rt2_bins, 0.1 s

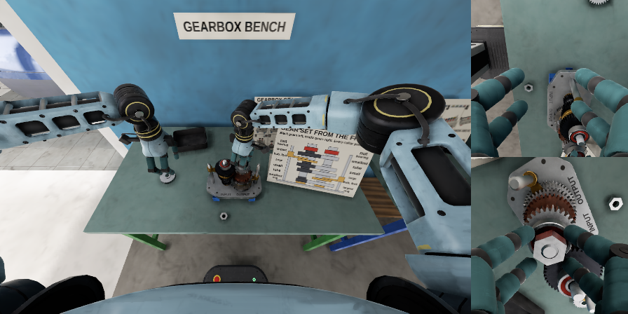R 503 -26 230, 0 0 -100, -88 47 0, 26, tips 18 -21 131, 19 21 131, -19 21 131, -19 -21 131. L 433 222 311, 0 0 -100, 100 0 0, 46, tips 19 31 131, 19 -31 131, -19 -31 131, -19 31 131. Base. Head 0 52. Camera 130 2 728, 62 0 -78, 0 -100 0

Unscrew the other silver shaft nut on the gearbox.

0 128 128 127 128 129 87 208 128 132 128 128 124 128 128 124 128 128 132 128 128 128 128 128 128 128 149 128 128 128 128 128 128 128 128 128 128 128 128 128 128 128 128 128
